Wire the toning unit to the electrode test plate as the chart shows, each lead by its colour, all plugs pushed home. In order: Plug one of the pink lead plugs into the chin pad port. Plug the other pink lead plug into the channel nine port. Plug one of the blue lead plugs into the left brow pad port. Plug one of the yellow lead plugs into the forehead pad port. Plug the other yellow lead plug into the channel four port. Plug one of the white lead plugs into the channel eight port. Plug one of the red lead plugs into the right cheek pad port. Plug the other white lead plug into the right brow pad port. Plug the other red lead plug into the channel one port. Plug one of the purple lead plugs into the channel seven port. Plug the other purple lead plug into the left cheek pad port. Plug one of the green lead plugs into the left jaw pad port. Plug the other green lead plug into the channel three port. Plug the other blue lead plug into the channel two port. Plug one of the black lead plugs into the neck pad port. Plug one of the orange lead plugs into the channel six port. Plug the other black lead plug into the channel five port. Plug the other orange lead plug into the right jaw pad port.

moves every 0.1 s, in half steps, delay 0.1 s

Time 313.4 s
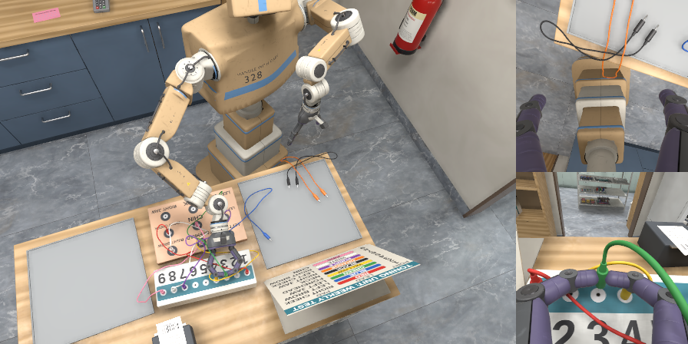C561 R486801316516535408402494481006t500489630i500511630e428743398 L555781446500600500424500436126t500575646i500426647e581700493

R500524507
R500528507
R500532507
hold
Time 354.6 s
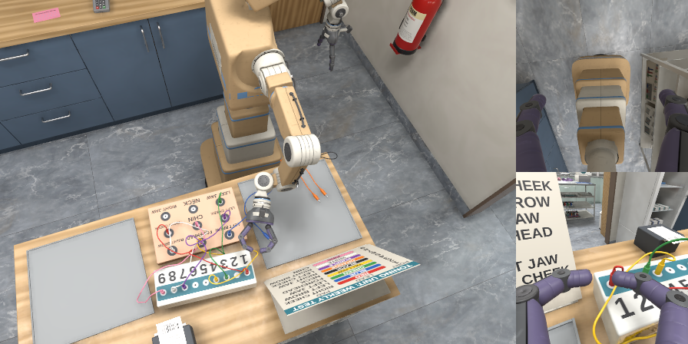C561 R510790333489525404401498511020t500482630i500518631e540721391 L585781546500600500526500404126t500575646i500426647e553699590

R506444455495514450500e548426535
R518472430499514448500e552468527
R525494462504516442500t500498500i500501500
R527506533511522430500
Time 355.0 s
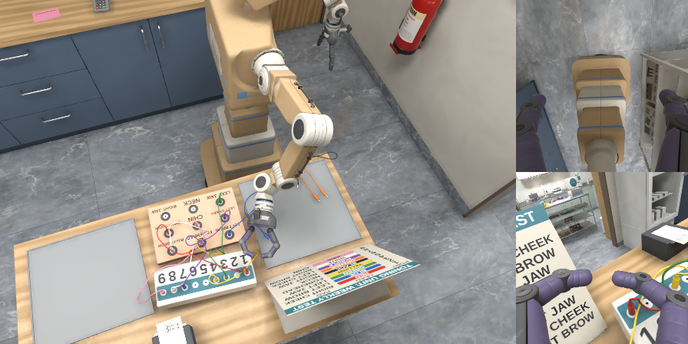C561 R512778323488524404407531520020t500482630i500518631e547706397 L584781547500600500526500403126t500575646i500426647e553700590

R519510586517528426500
R513506595520530426500i500501500
R510508590524532425500
R508510579529534429500
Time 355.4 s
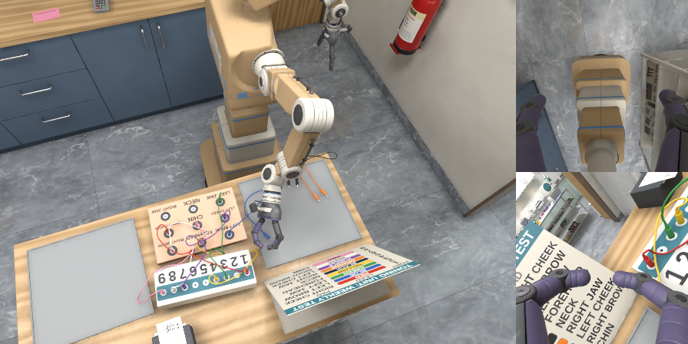C561 R517780335487541410441570540023t500480630i500519631e544693402 L584781547500600500526500403126t500575646i500426647e553699590

R506514573535538430500e436432538
R504522567538538431500e425446532
R503532558540540434500e432466522
R501540545543540439500e470490506
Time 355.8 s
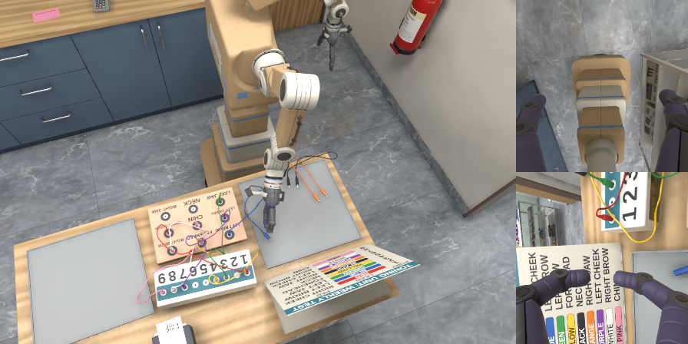C561 R519784351492565425496575566023t500480630i500519631e532679409 L584781547500600500526500403126t500575646i500426647e553700590

R500546532546540443500e505512489
R498548518546538447500e498526475
R495552511547538451500
R493552504549538455500
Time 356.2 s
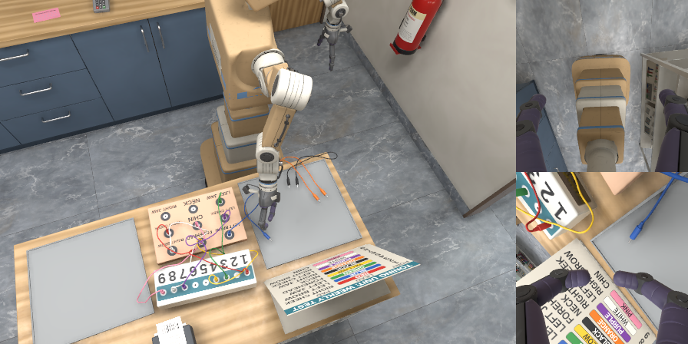C561 R521795359506586450545543579023t500480630i500519631e528681408 L585781547500600500526500403126t500575646i500426647e553700590

R494548502542532466500
R497546502530522477500
R497534502518514488500e467536479
R497514502
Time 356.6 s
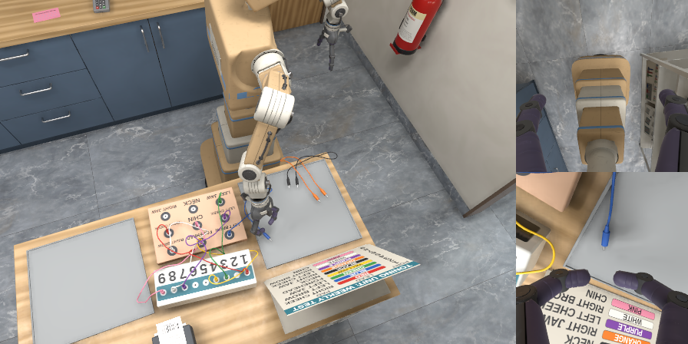C561 R520806360522594474569504572023t500480630i500519631e517690401 L584781547500600500526500403126t500575646i500426647e553700590

R497500502
hold
hold
hold
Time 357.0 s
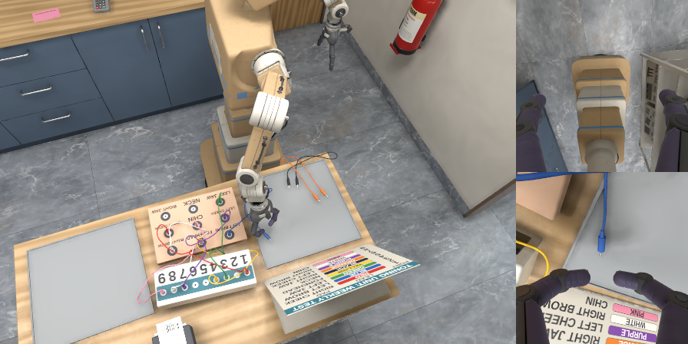C561 R521809360522595477571500570023t500480630i500519631e515692400 L585781547500600500526500404126t500575646i500426647e553700590

hold
R496496501
hold
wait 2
R502520499501500497500
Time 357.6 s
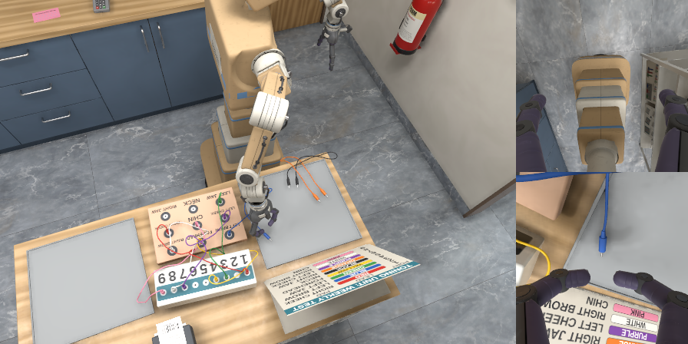C561 R520808360522595477571501570023t500480630i500519631e515692400 L584781547500600500526500403126t500575646i500426647e553700590

R505544497501502497500
R507556496
R506554498500504500500
R505546504
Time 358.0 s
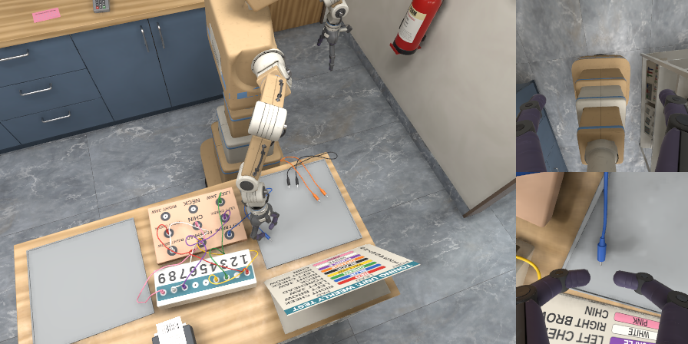C561 R521817359523594477571499570023t500480630i500519631e514699396 L584781547500600500526500403126t500575646i500426647e553700590

R506538508
R508526512
R508516512t500505500i500495500
R503506508t500501500
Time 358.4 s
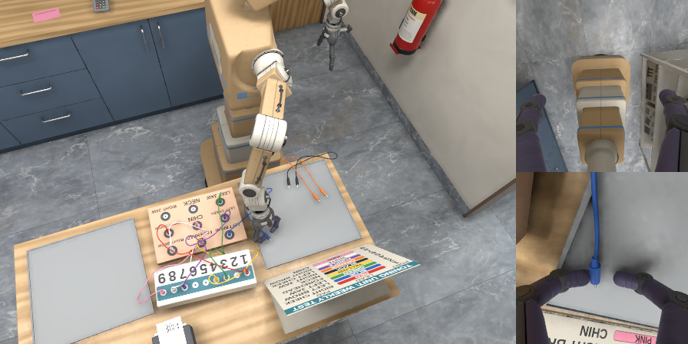C561 R523826360523594477573499569023t500480630i500519631e515706393 L584781547500600500526500404126t500575646i500426647e553700590

Ri500495500
Ri500496501
Ri500496501
Ri500496501
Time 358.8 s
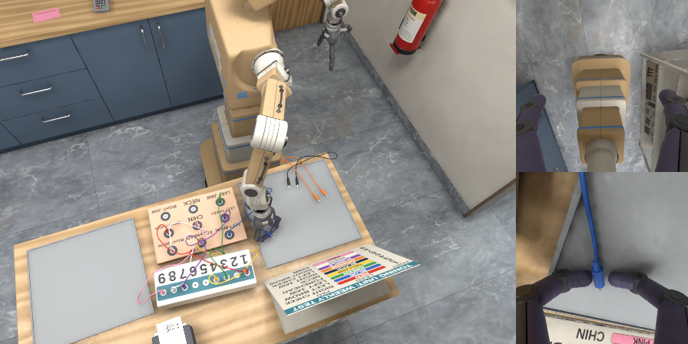C561 R524827361523594476573500569015t500482629i500514630e516707393 L584781547500600500526500403126t500575646i500426647e553700590

Ri500496501
Ri500496501
Ri500496501
Rt500500501i500501501
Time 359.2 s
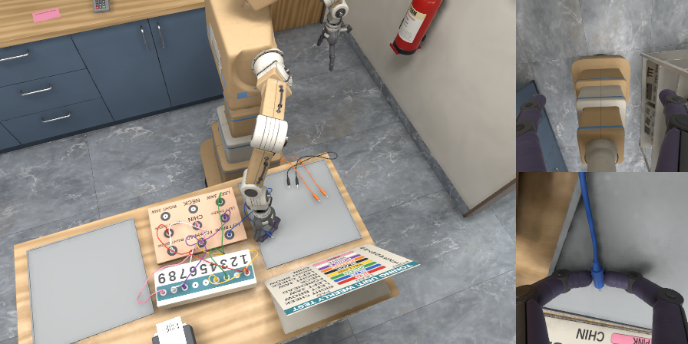C561 R524827361523594476573499569010t500482629i500509630e516707393 L584781547500600500526500404126t500575646i500426647e553700590

Rt500506498i500494496
Rt500511495i500486491
Rt500514493i500480486
Rt500512494i500481487
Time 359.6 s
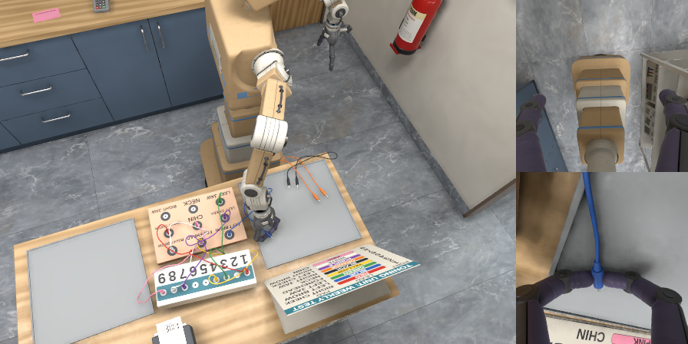C561 R524827361523594476573499569007t500485628i500507629e516707393 L584781546500600500526500403126t500575646i500426647e553700590

Rt500513494i500480487
hold
Ri500480486
hold
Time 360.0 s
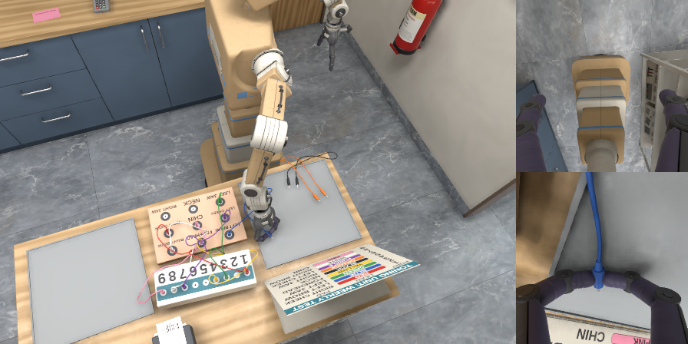C561 R524827361523594476573500569006t500486628i500507629e516707393 L584781547500600500526500403126t500575646i500426647e553700590

hold
R498474501498498501500
R498446501493492504500
R498422504476478514500t500511493i500481487
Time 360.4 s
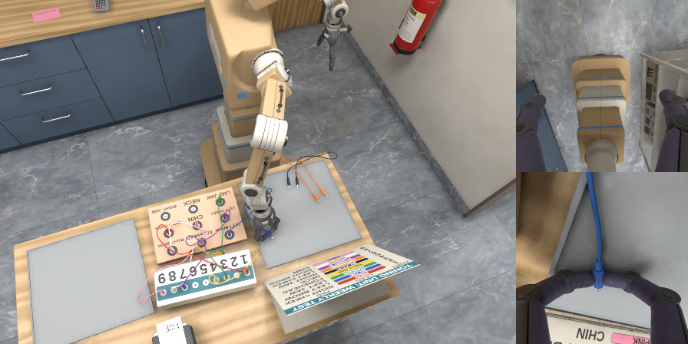C561 R524825361523594476572500569005t500486629i500507630e516705393 L584781546500600500526500404126t500575646i500426647e553700590

R499412506458464524500t500509495i500484490
R499406506450460534500t500510494i500482488
R496406505450460541500t500512493i500480486
R485404503453462549500i500479485
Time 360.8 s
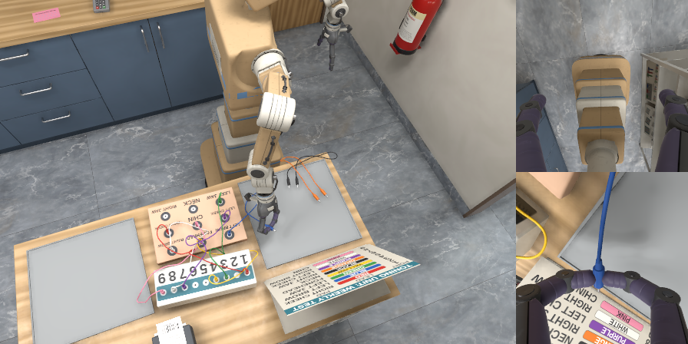C561 R524807361514589456553531579005t500486629i500507630e521689401 L584781547500600500526500403126t500575646i500426647e553700590

R470408499458464555500
R443438480466468564500
R421472459472474570500
R425492432481478576500
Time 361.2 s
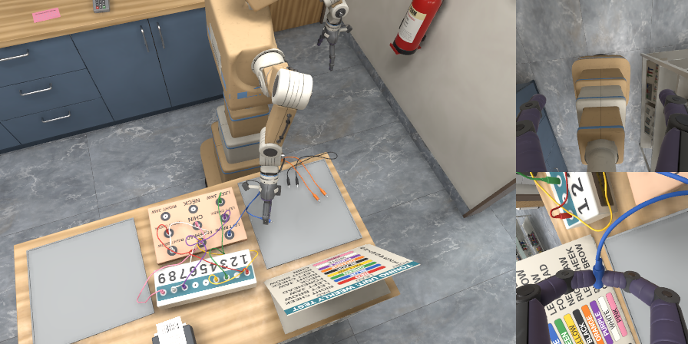C561 R517789359495574433510567573005t500486629i500507630e531680409 L584781547500600500526500404126t500575646i500426647e553700590

R442500414491482579500
R453500409498488579500
R458498410503494580500
R461498413509498581500
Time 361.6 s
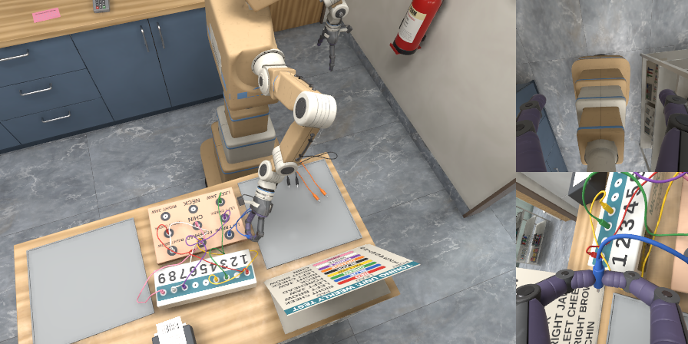C561 R504789342468558425460563566005t500486629i500507630e547694402 L585781546500600500526500403126t500575646i500426647e553700590

R464504418512502581500
R471518428514504578500
R477530441514506570500
R481540465510506554500
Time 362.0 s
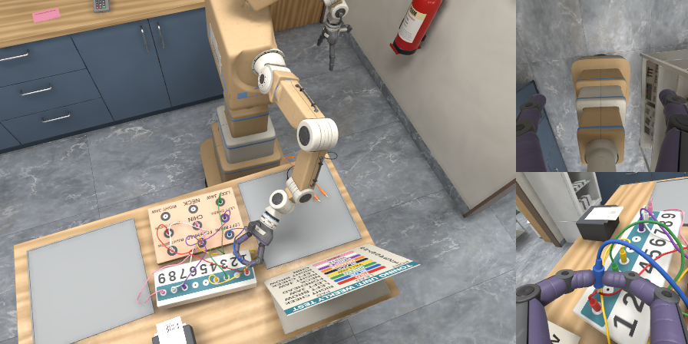C561 R496791324440538430432523570005t500486629i500507630e550715395 L584781547500600500526500403126t500575646i500426647e553700590

R485540488504506534500t500515492i500478484
R490524500
hold
Rt500511494i500482488
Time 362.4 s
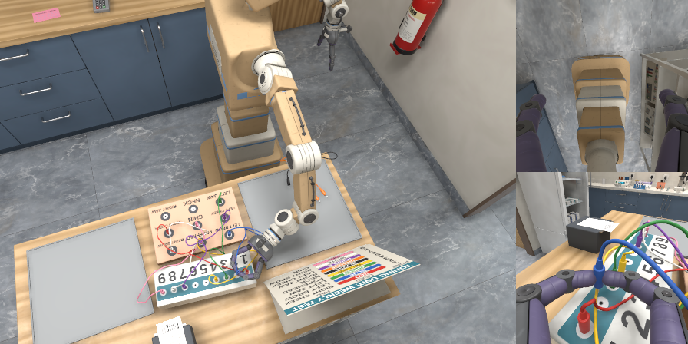C561 R494798319429523434432500573005t500486629i500507631e543735392 L584781546500600500526500403126t500575646i500426647e553700590

Rt500507496i500487492
R497498502500500500500t500506497i500488493
hold
Rt500507496
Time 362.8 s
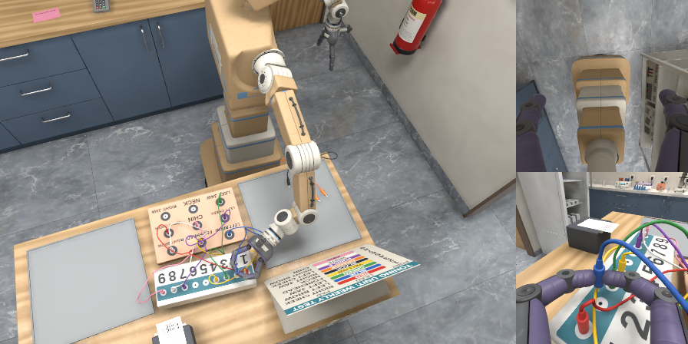C561 R493798319429523434432500573005t500486630i500508631e543735392 L585781547500600500526500404126t500575646i500426647e553700590

hold
R498500504
R498506504502500499500
R498512504503500498500
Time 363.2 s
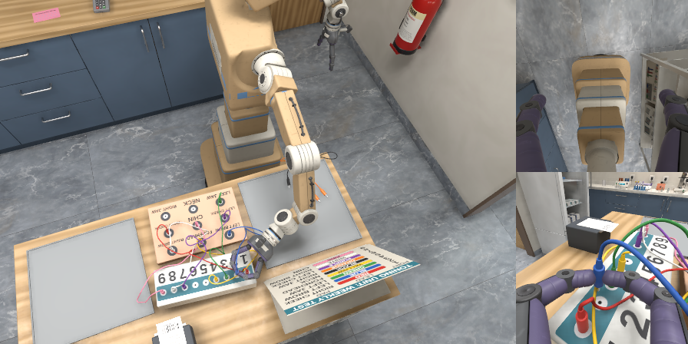C561 R494799319429523434432500573005t500486630i500508631e543736392 L584781547500600500526500403126t500575646i500426647e553700590

R497516507502500496500
R497514507502500496500
R496508505
R497504502
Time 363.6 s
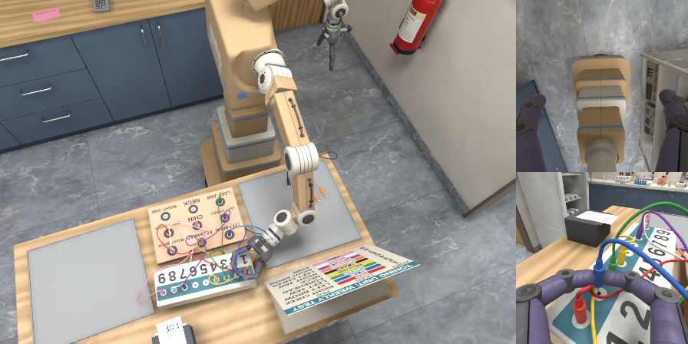C561 R494803320429526434432500573005t500486630i500508631e542737392 L584781547500600500526500403126t500575646i500426647e553700590

R497504502
R497504502
R497506502
R497506502
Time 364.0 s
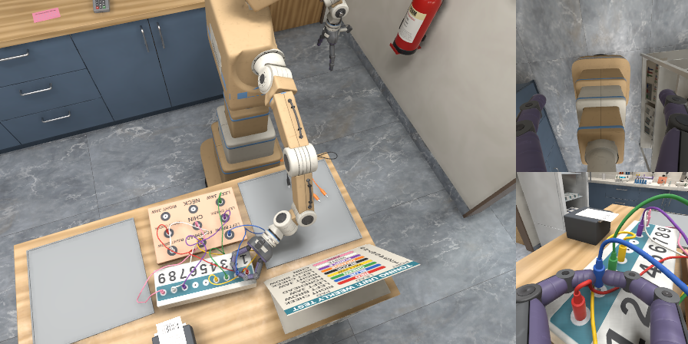C561 R494804320429526434432500573005t500486630i500508631e542739392 L585781547500600500526500404126t500575646i500426647e553700590

hold
Rt500509495i500486491
Rt500510494i500484489
Rt500512493i500482487
R498502501t500514492i500479485
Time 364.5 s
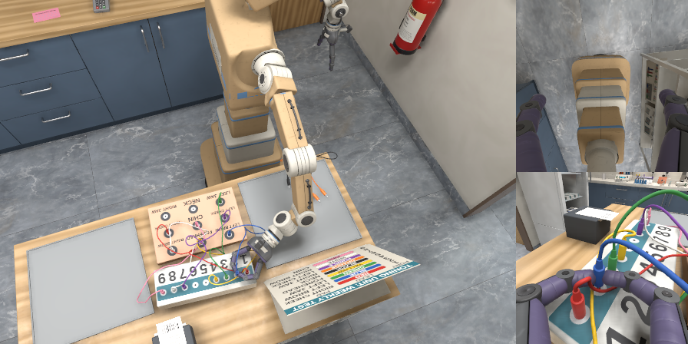C561 R493805320429526434432500573005t500486630i500508631e541740392 L584781547500600500526500403126t500575646i500426647e553700590

R498512501t500515491i500477483
R497520502
R497522502
R498522504i500476482
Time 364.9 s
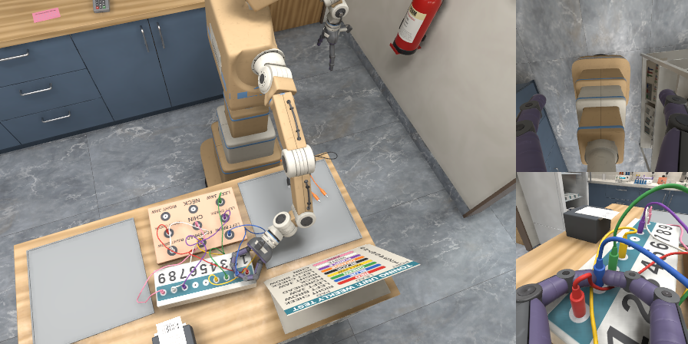C561 R493806319429525434432500573005t500486630i500508631e540742392 L584781547500600500526500403126t500575646i500426647e553700590

hold
R498508504
R498498504
R498492504
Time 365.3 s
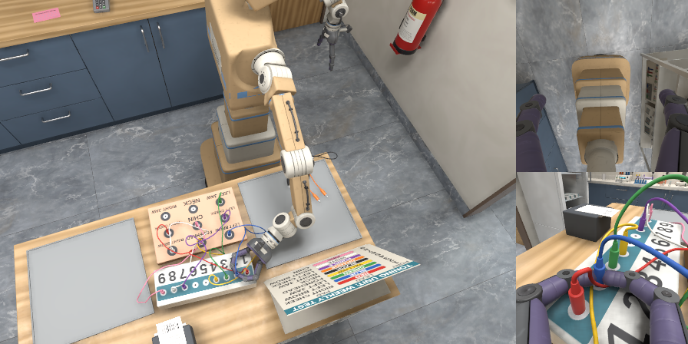C561 R493808319429525434432500573005t500486630i500508631e540744392 L584781547500600500526500403126t500575646i500426647e553700589

hold
R498492504i500477483
Rt500511494i500482488
Ri500483489
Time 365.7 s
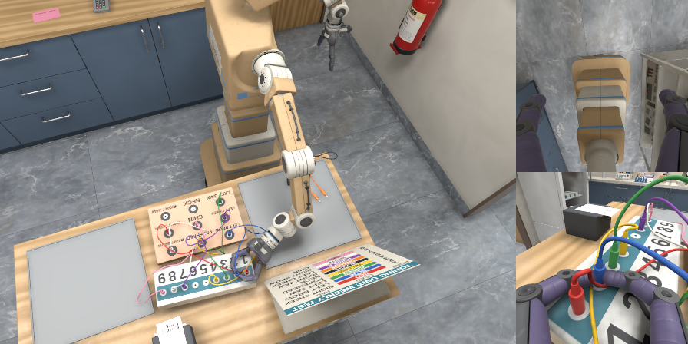C561 R493808320429526434432500573005t500486630i500508632e540742392 L585781546500600500526500404126t500575646i500426647e553700590

Rt500510494i500484489
R497496502t500506496i500492493
R498498501t500499499i500504497
Rt500496500i500510499
Rt500495501i500510500
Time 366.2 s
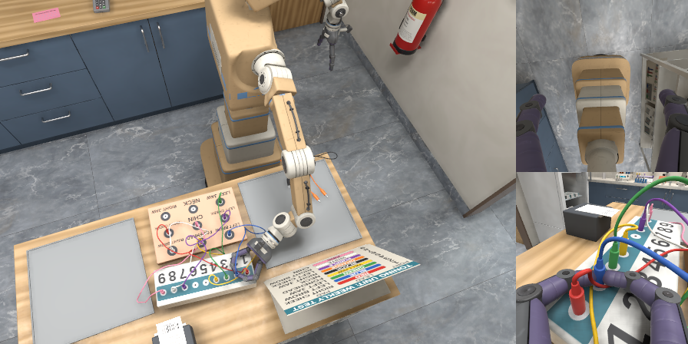C561 R493808319429526434432500573007t500486630i500509631e540743392 L585781547500600500526500403126t500575646i500426647e553700590

Rt500496500
Rt500499500i500502500
hold
hold
R496496505
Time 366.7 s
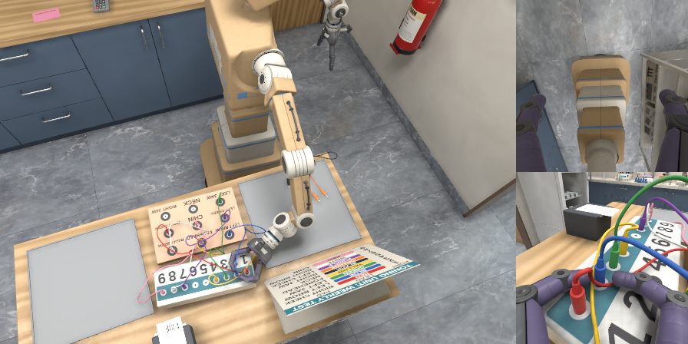C561 R493808319429526434432500573020t500481630i500518631e540743392 L584781547500600500526500404126t500575646i500426647e553700590

hold
R498496504
hold
Rt500501499
Rt500498499i500503500
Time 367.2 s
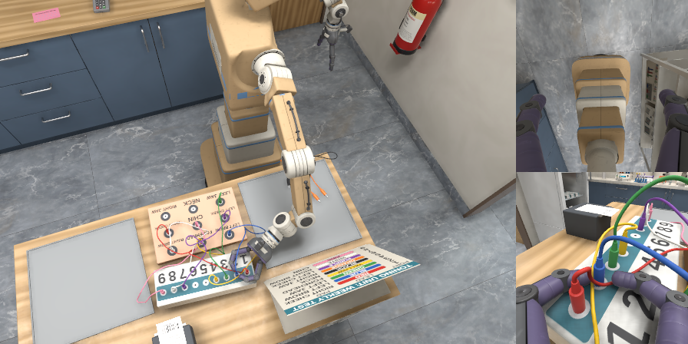C561 R494808320429526434432500573020t500481630i500518630e540742392 L584781547500600500526500403126t500575646i500426647e553700590

Rt500484500i500515501
Rt500479504i500518505
Rt500487504
Rt500497503
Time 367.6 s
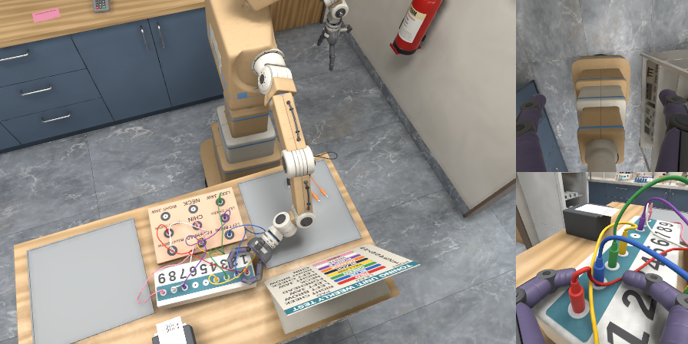C561 R494808320429526434432500573051t500464633i500532634e540742392 L584781547500600500526500404126t500575646i500426647e553700590

Rt500501501i500502501
Rt500501501
hold
hold
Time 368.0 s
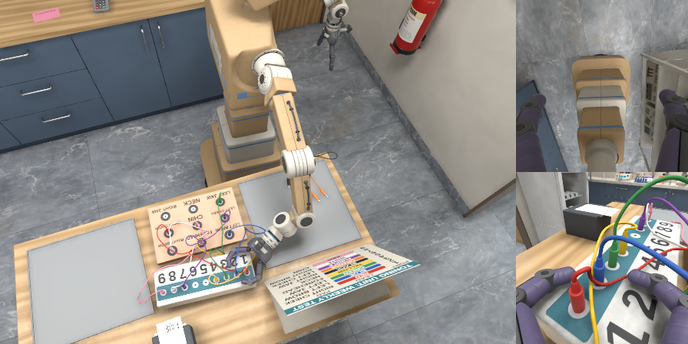C561 R494808320429526434432500573055t500464635i500536635e540742392 L584781547500600500526500404126t500575646i500426647e553700590

hold
R503482508
R512468514
R528458524
R547458531
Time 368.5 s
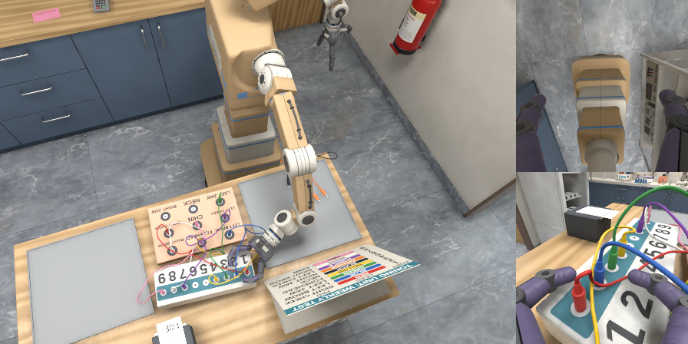C561 R495805321429526434432500573055t500464635i500536635e542739392 L584781547500600500526500403126t500575646i500426647e553700590

R568460533
R577464532
R558470521
R532480512e516500506 Le500502493
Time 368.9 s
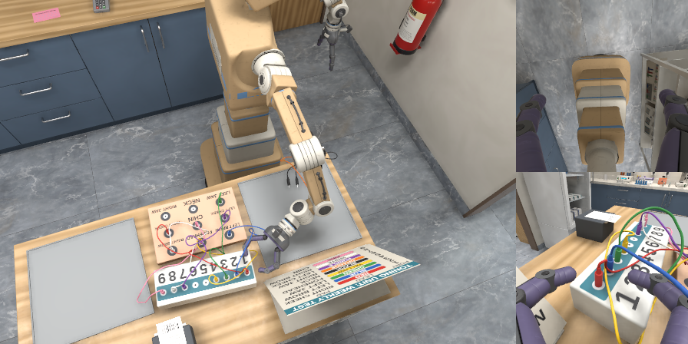C561 R509797328430526434432500573055t500464635i500536636e546731393 L585781547500600500526500404126t500575646i500426647e553700590

R520486508e524500508 Le500502493
R520486508e523498509
R521486510e520496508 Le500504493
R518486509e519494507
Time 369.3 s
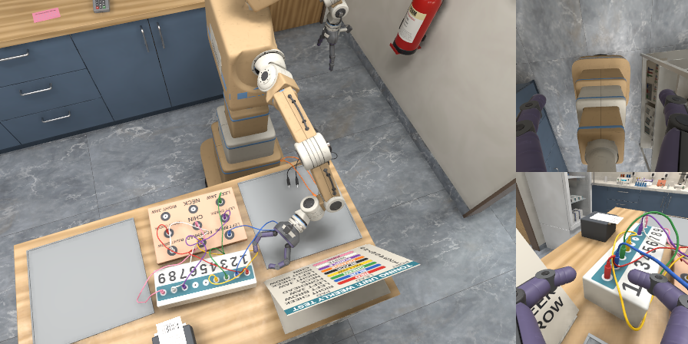C561 R516794329429526434432500573055t500464635i500536636e550730394 L584781546500600500526500403126t500575646i500426647e553700590

R518484509e519494507
R513488508e515498504
R503490505e507500503
hold
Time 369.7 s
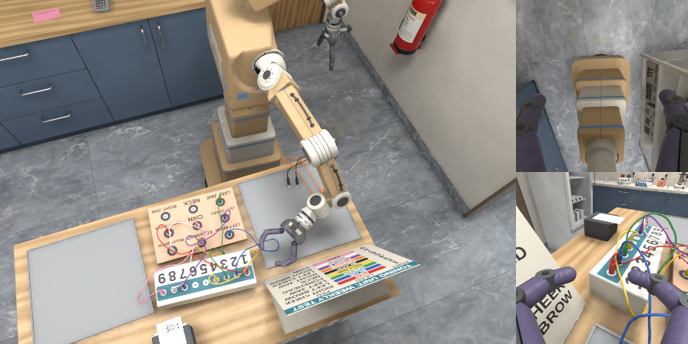C561 R521792331429526434432500573055t500464635i500536636e555728396 L585781547500600500526500404126t500575646i500426647e553700590

hold
hold
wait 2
R495492503
hold
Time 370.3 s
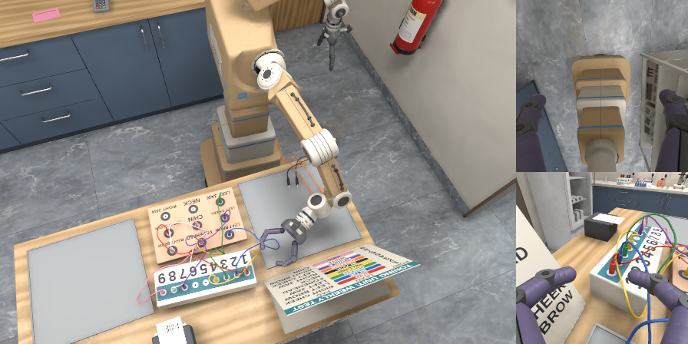C561 R521792331429526434432500573055t500464635i500536636e555728396 L585781547500600500526500403126t500575646i500426647e553700590

hold
hold
R498484501507498493500t500511495i500489495
R498472501514498485500t500512495i500488495
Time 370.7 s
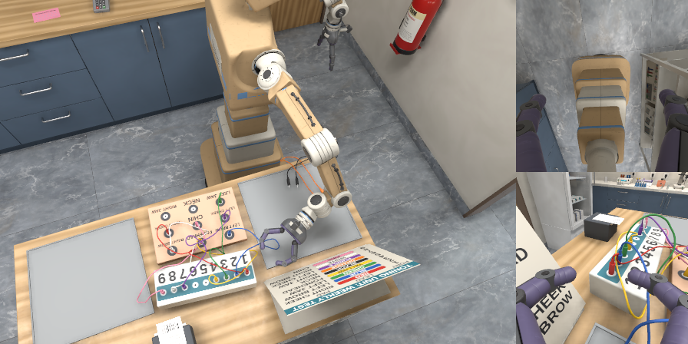C561 R521792331429527434432500573054t500465635i500535635e555727396 L585781547500600500526500404126t500575646i500426647e553700590

R494464502517500482500i500490496
R494462502520502479500i500494499
R494454502525502473500i500495500
R493448500529502468500t500506499i500499499
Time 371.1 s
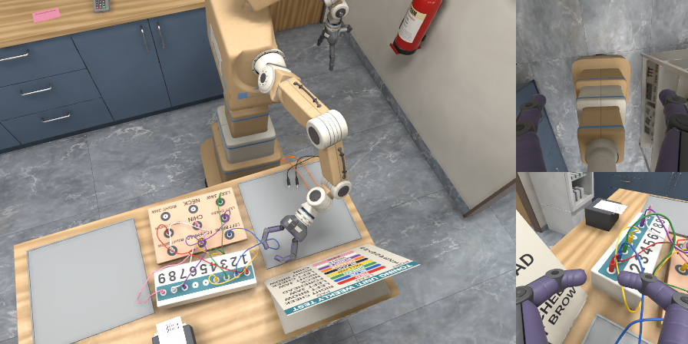C561 R521785331435545439431500573031t500476630i500523631e557710400 L585781547500600500526500404126t500575646i500426647e553700590

R493448500529502468500t500509498i500494497
R493450500530500470500t500501499i500496498
R494450499529500468500t500502498i500488496
R496450501529500468500t500499500i500498500
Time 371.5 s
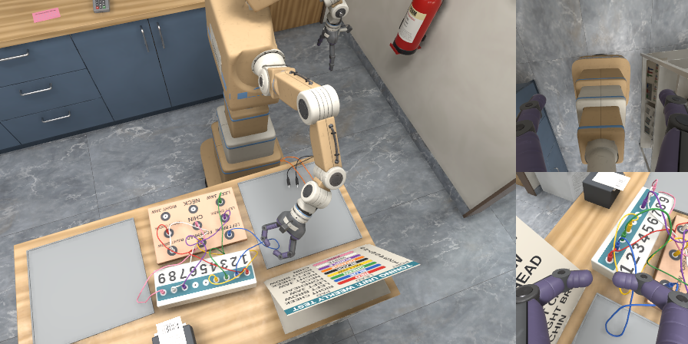C561 R520775331449571452432500573020t500481629i500518629e547690406 L584781547500600500526500404126t500575646i500426647e553700590

R494452499529500471500t500505499i500494498
R494466499520500479500t500498502i500506503
R498484501508500490500
R498494501
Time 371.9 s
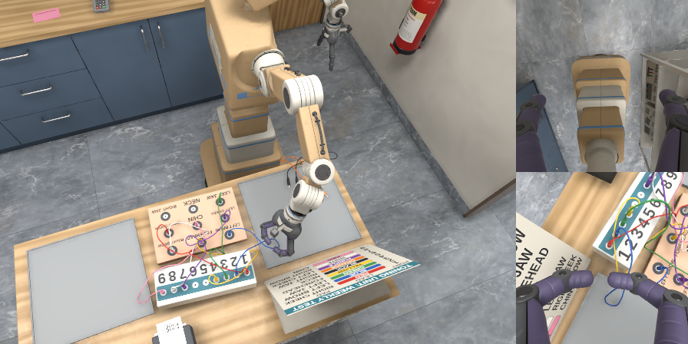C561 R520768331463586465432500573017t500482629i500515629e536683408 L584781547500600500526500404126t500575646i500426647e553700590

hold
hold
hold
R497498502
R498500501
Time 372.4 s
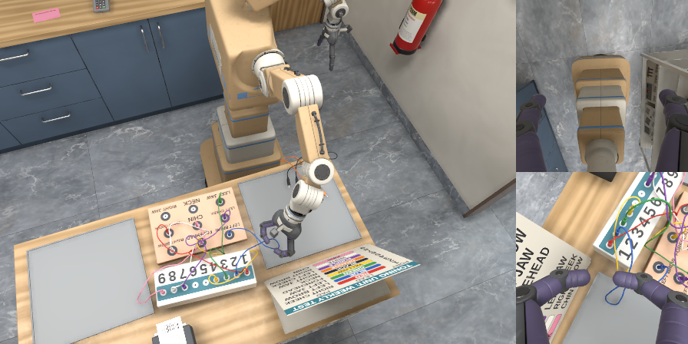C561 R520768331464586465432500573023t500480630i500519630e536682408 L584781547500600500526500403126t500575646i500426647e553700590

hold
hold
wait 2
B501500495
B502500487
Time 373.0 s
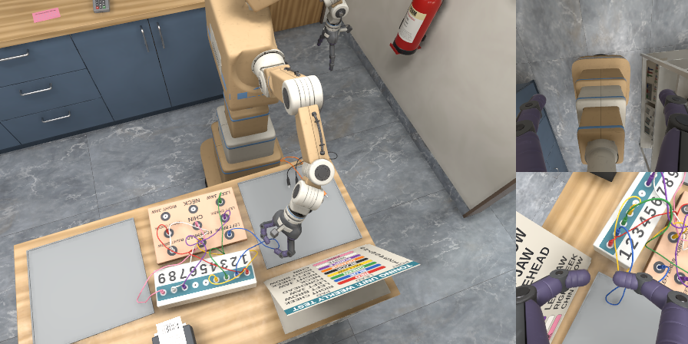C561 R521768331463586465432500573023t500480630i500519630e536683407 L584781547500600500526500403126t500575646i500426647e553700590

B503500479
B504500470
B506500462
B507500454
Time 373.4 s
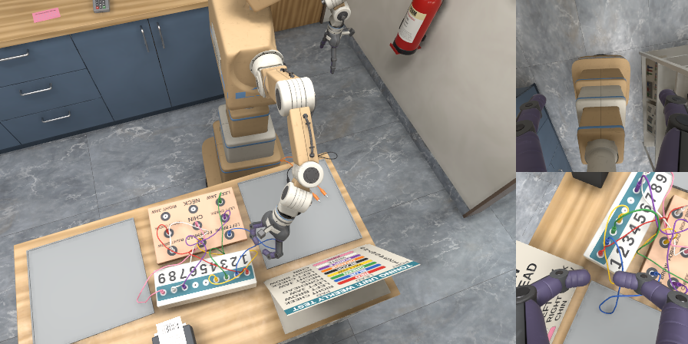C561 R509768330461586468436500577023t500480630i500519630e530683406 L587781542500600500520500402126t500575646i500426647e558700587

B508500447
B509500441
B510500434
B510500430
